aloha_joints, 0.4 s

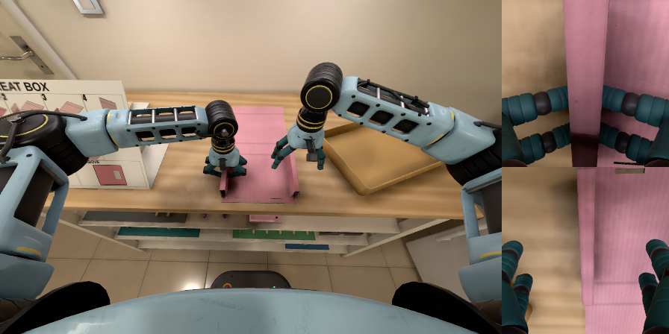R joints 83 42 -78 111 87 -99 -21, 434 -132 84, 0 0 -100, 3 100 0, 112, tips 19 -65 131, 19 64 132, -19 64 132, -19 -63 131. L joints 87 30 -97 102 -96 86 -18, 440 80 4, 1 6 -100, -2 -100 -6, 10, tips 19 13 106, 19 -12 106, -19 -12 106, -19 13 106. Torso joints 654. Base. Head 0 54. Camera 126 0 484, 58 0 -81, 0 -100 0
[1.523, 0.518, -1.691, 1.787, -1.669, 1.493, -0.310, 0.09, 0.019, 0.013, 0.106, 0.019, -0.012, 0.106, -0.019, -0.012, 0.106, -0.019, 0.013, 0.106, 1.449, 0.732, -1.362, 1.929, 1.527, -1.723, -0.360, 1.00, 0.019, -0.065, 0.131, 0.019, 0.064, 0.132, -0.019, 0.064, 0.132, -0.019, -0.063, 0.131, 0.654, 0.000, 0.000, 0.000, 0.001, 0.950]

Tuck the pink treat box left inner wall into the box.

[1.525, 0.501, -1.691, 1.754, -1.665, 1.501, -0.326, 0.00, 0.019, 0.005, 0.098, 0.019, 0.000, 0.099, -0.019, 0.000, 0.100, -0.019, -0.003, 0.091, 1.471, 0.781, -1.349, 1.915, 1.560, -1.723, -0.392, 0.82, 0.019, -0.054, 0.131, 0.019, 0.053, 0.131, -0.019, 0.053, 0.131, -0.019, -0.054, 0.131, 0.652, 0.000, 0.000, 0.000, 0.002, 0.950]
